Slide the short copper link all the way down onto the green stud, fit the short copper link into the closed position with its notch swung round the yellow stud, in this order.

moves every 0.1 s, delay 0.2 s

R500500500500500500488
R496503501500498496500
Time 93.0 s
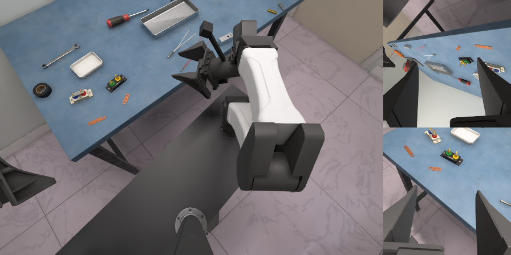C569 R491610341416550519520496598075 L420610263542568560414551501075

R490507503499494491476
R478516505500487481500
R464526509502479470488
R455532514509473461500
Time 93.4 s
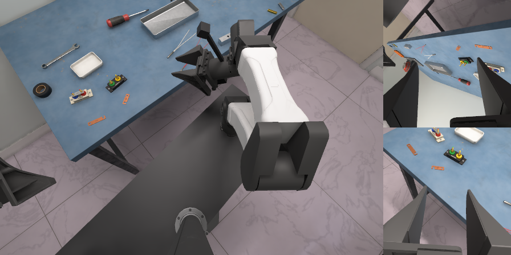C569 R487612339417554512512497599051 L420610263542568560414551501075

R451537518516468456500
R452541520523465454500
R454545518526462453500
R457547514530458454500
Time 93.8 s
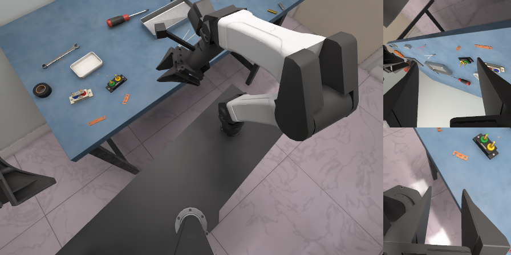C569 R474619338436576489480497598039 L420610263542568560414551501075

R460548511532456455500
R463548510535454456500
R464547510538452457500
R466541512539452461500
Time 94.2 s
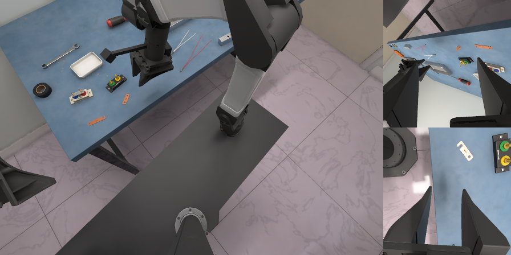C569 R453632340479598495436490576039 L420610263542568560414551501075

R470534513538455466500
R479525515533463472500
R488516515526472479500
R496509514519481485500
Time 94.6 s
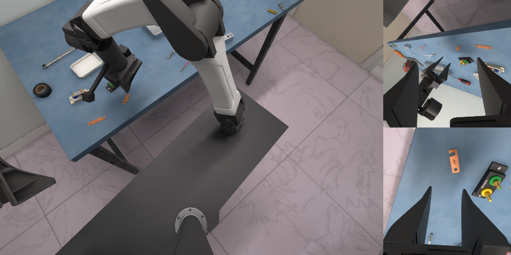C569 R439644341504597525408494538039 L420610263542568560414551501075

R501504513
R503502510
hold
R501502505503498496500
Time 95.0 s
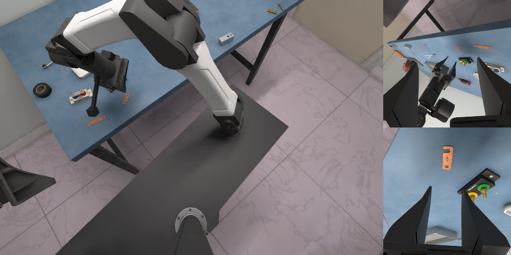C569 R437645343509591540403499524039 L420610263542568560414551501075

hold
hold
hold
R501505502
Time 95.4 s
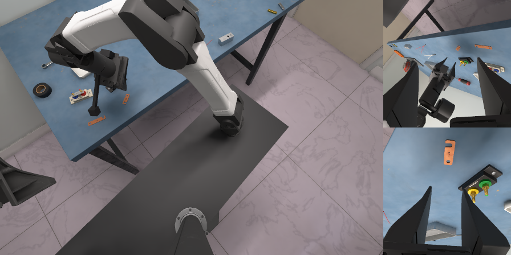C569 R437645344509591541403500523039 L420610263542568560414551501075

R502510503
R503517504500498498500
R503525505499498498500
R504533504
R504538504498498498500
R503539503
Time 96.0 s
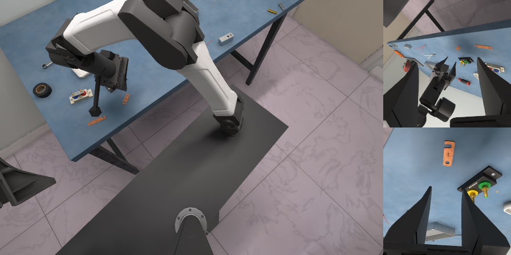C569 R437647344509591541403499522039 L420610263542568560414551501075

R501537502
R498534500
R497531500
R498528499
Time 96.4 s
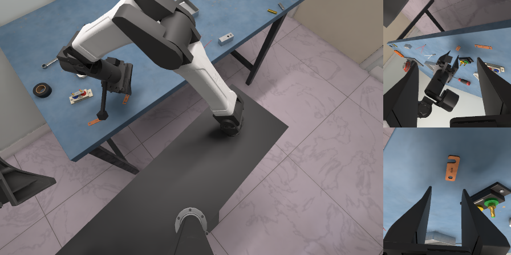C569 R439656345510591541402501521039 L420610263542568560414551501075

R502525498498499499500
R505522497498500498500
hold
hold
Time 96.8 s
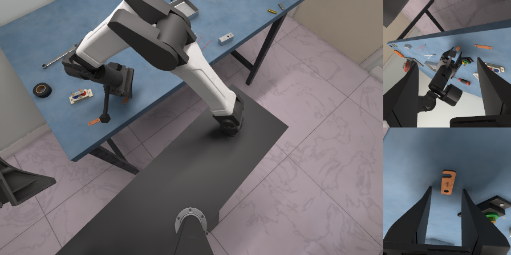C569 R438660345509591541402500521039 L420610263542568560414551501075

hold
R506518496498500497480
R506519496497500497475
R507519496
R514519494497499494485
hold
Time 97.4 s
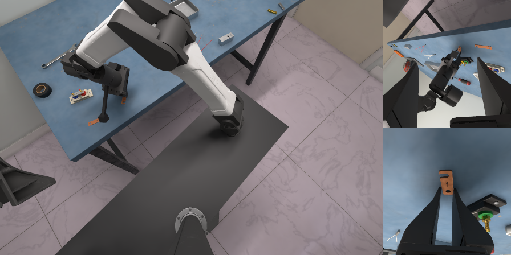C569 R436661346507591542402497521014 L420610263542568560414551501075

R515520493
hold
R515520494496500493500
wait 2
R504501495498499498500
R495484497499498502500
R493474498497491502500
R493468499493482500500
R492464500489467498500
R491464502485453496500
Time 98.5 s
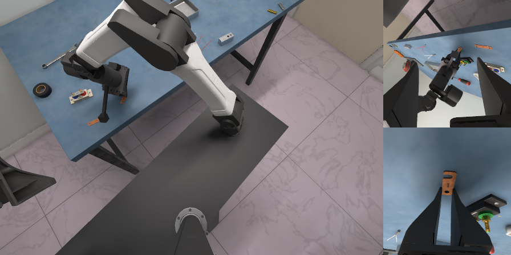C569 R436660345507591541402499519013 L420610263542568560414551501075

R494470504483441494500
R496477505483433494500
R495481505485427496500
R492485506488424499500
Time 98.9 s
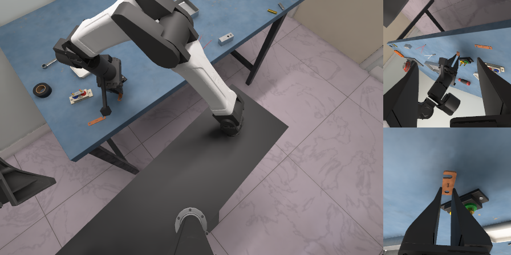C569 R433653346498595533400501491013 L420610263542568560414551501075

R488489510492422503500
R484493513496421506500
R485497515499421510500
R485498515503422513500
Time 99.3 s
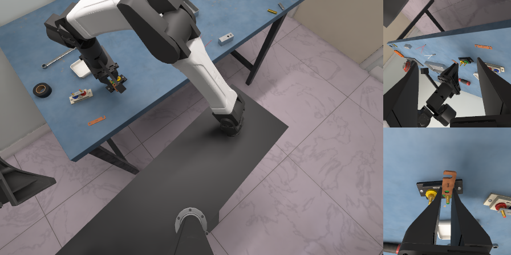C569 R430646349483597517425498434013 L420610263542568560414551501075

R484498515506427517500
R481496514509434520500
R483496511509447518500
R486493508508460516500
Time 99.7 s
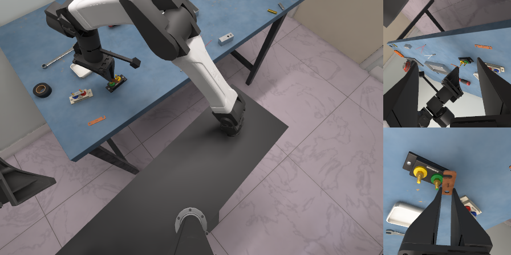C569 R427644354467594498488494401013 L420610263542568560414551501075

R487488506506473514500
hold
hold
R494487503
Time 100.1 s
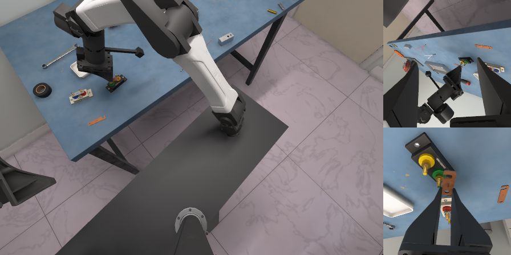C569 R425647355461591490523499403013 L420610263542568560414551501075

hold
hold
hold
R500497505502500502500
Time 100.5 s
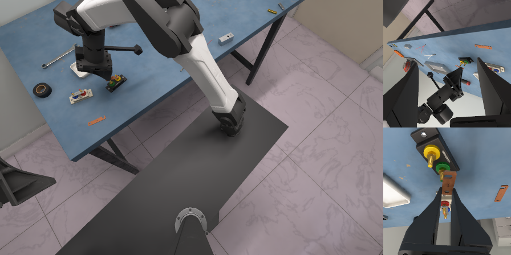C569 R424646356458590488530502405013 L420610263542568560414551501075

R502505508503502500500
R503510509
R503514509502503499500
R503514508
R502512506501503499500
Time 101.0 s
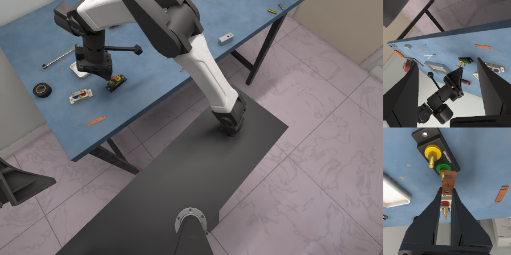C569 R424646356458590489530502405013 L420610263542568560414551501075

hold
hold
R503511503
hold
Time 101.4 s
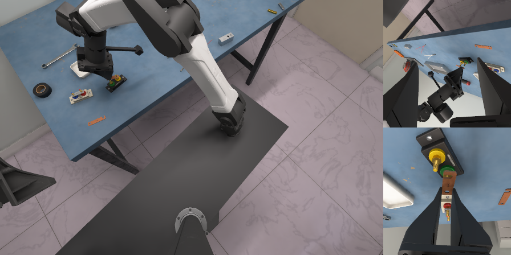C569 R424647358457590491529504404013 L420610263542568560414551501075

hold
R500510502500501498500
R498511501499500499500
R497513501
R498515500499500498500
R500515500499500498500
R501515500499500497500
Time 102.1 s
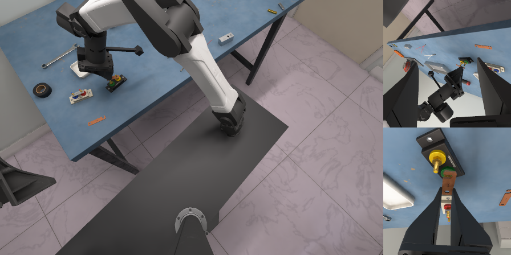C569 R424648357458590491529504404013 L420610263542568560414551501075

R505517499498501496500
R509522498498501493500
R514527496497501491500
R517532494496501489500
R518532494
R518532494
R518532494496501489500
hold
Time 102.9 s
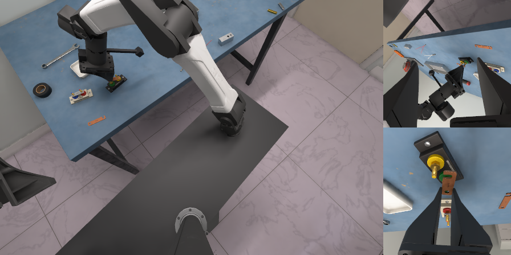C569 R424650357459591490529502404013 L420610263542568560414551501075

hold
R508523499499501494500
R499515504501500499500
R495513507502500500500
R492512509503500502500
R491511510504500502500
R490511511504500503500
R490510512504500503500
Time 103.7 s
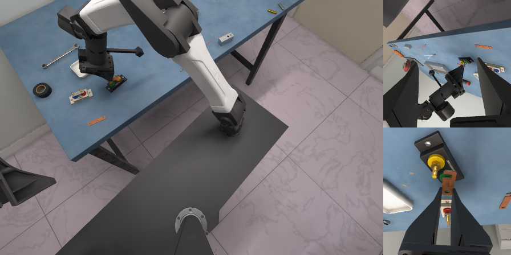C569 R424650358458590490529503404013 L420610263542568560414551501075

R491511511
R499515505502500499500
R507520498499500495500
R515527494497500492500
R521532492496500489500
R522534492
R521532493496501489500
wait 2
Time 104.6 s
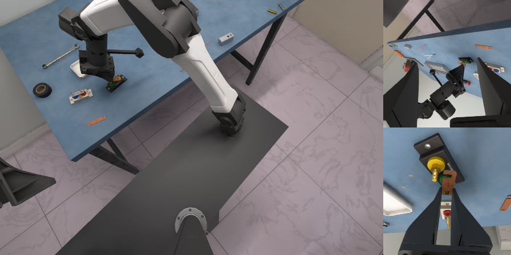C569 R424653357459591490529502404013 L420610263542568560414551501075

hold
R513516496499501491500
R507513499500500492500
R505512500502496492500
R505512501502491491500
R505512501502482493500
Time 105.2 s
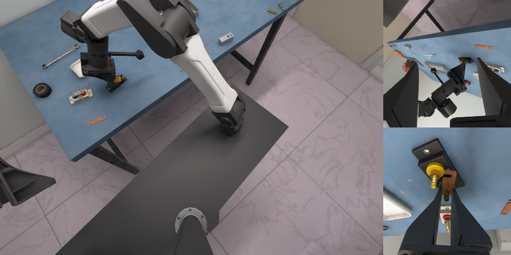C569 R424654357460591490529502404013 L420610263542568560414551501075

R504512500501475495500
R504512500500469496500
R504511499500465497500
R504511499499465498500
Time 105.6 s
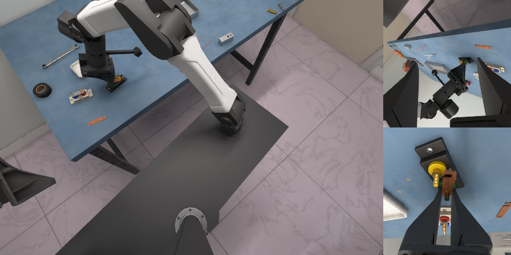C569 R423654357464592486541502409013 L420610263542568560414551501075

R503510499498466500500
R503510499497470501500
R504510499496475501500
R504510498496482501500
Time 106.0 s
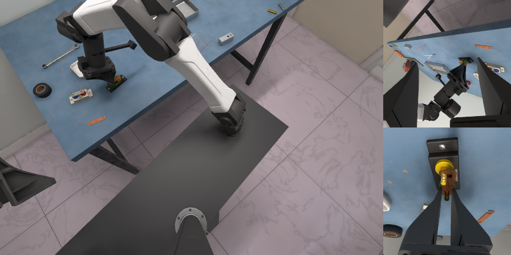C569 R423654358470593478566503425013 L420610263542568560414551501075

hold
hold
R503510498
hold
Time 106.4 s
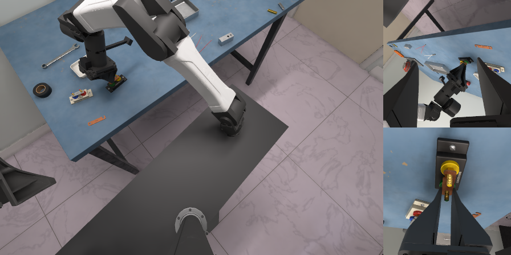C569 R424654358472592472576504436013 L420610263542568560414551501075

R503510499
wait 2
R501504499499499499525
R499500499500500500500
R499499499
R499499499
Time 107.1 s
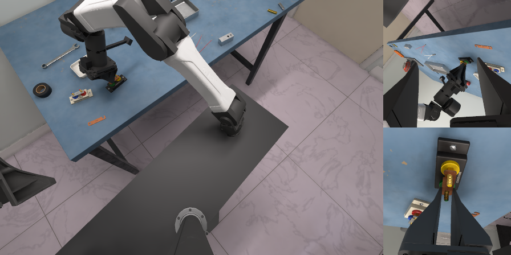C569 R424654358472592472577504437017 L420610263542568560414551501075

R499499500
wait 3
R498484501501500502500
R498469503501500503500
R501453505502499505500
R506439509502499506500
R518434516502499507500
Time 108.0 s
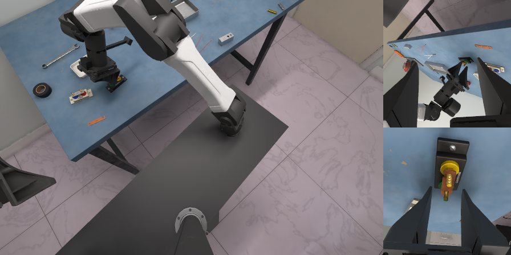C569 R424653357472592471577504437038 L420610263542568560414551501075

R531438523502499507500
R538452528502499507500
R539468527502499506500
R533484519501498504500
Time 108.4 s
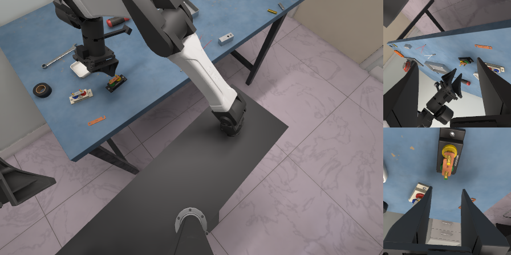C569 R427640361469591473577508437038 L420610263542568560414551501075

R522493511
R511495505500497503500
R505493501
hold
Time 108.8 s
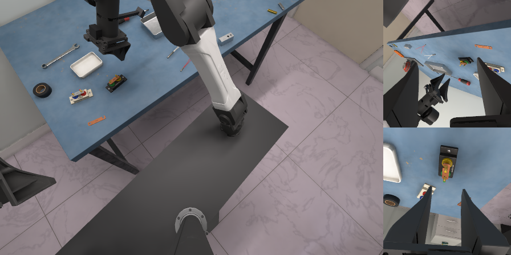C569 R437633369465590476575512436038 L420610263542568560414551501075

hold
hold
hold
hold
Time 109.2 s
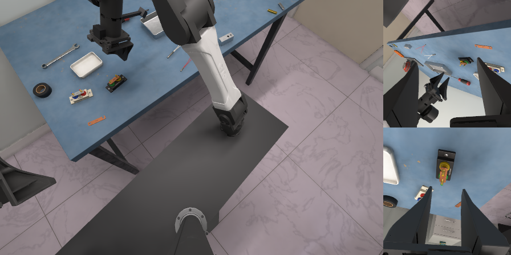C569 R438634370465590475576512437038 L420610263542568560414551501075

hold
hold
hold
hold
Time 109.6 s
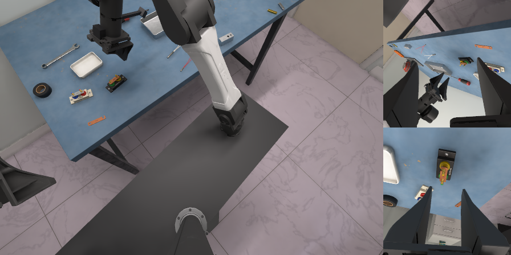C569 R438634370465590475576513437038 L420610263542568560414551501075

hold
hold
hold
hold
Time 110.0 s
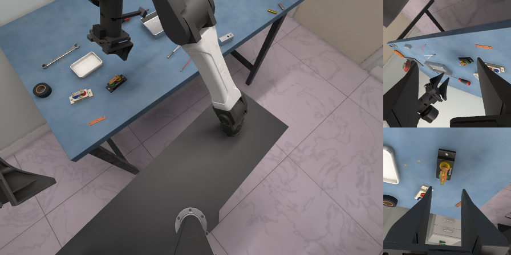C569 R438634370465590475576513437038 L420610263542568560414551501075

done
